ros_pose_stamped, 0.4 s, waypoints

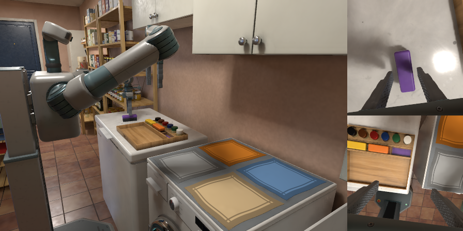R 513 -94 347, 0 0 -100, 0 -100 0, 128. L 543 432 64, 0 0 -100, -15 -99 0, 59. Base. Camera 11 -1176 505, 48 84 -27, 87 -50 0
right_pose: {position: {x: 0.5133, y: -0.0943, z: 0.3475}, orientation: {x: 1.000, y: 0.000, z: -0.001, w: 0.001}}
right_gripper: {position: 0.1280}
left_pose: {position: {x: 0.5432, y: 0.4321, z: 0.0637}, orientation: {x: 0.997, y: -0.078, z: -0.001, w: 0.001}}
left_gripper: {position: 0.0585}
base: {forward: 0.0000, left: 0.0000, turn_left: 0.000}

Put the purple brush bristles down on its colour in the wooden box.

right_pose: {position: {x: 0.5134, y: -0.0951, z: 0.3473}, orientation: {x: 1.000, y: 0.000, z: -0.001, w: 0.000}}
left_pose: {position: {x: 0.5432, y: 0.4321, z: 0.0417}, orientation: {x: 0.997, y: -0.079, z: 0.000, w: -0.002}}
base: {forward: 0.0000, left: 0.0001, turn_left: 0.000}
